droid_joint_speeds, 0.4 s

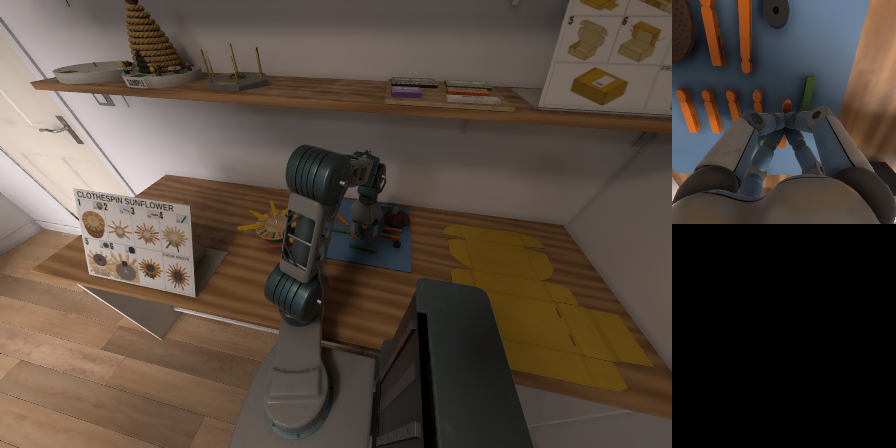R joints 77 32 17 107 1 56 -155, -25 -511 63, -1 0 -100, 70 72 -1, 3, tips 0 -8 158, 11 0 156, 0 14 158, -12 0 158. Torso joints 500. Base. Head -78 44. Camera -44 82 676, 15 -70 -69, -98 -21 0

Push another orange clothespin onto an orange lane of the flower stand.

[-0.48, 0.19, -0.56, 0.22, 0.00, 0.34, 1.29, 1.00, 0.000, 0.000, 0.000, 0.000, 0.000, 0.000, 0.000, 0.000, 0.000, 0.000, 0.000, 0.000, 0.000, 0.000, 0.000, 0.000, 0.00, 0.00]
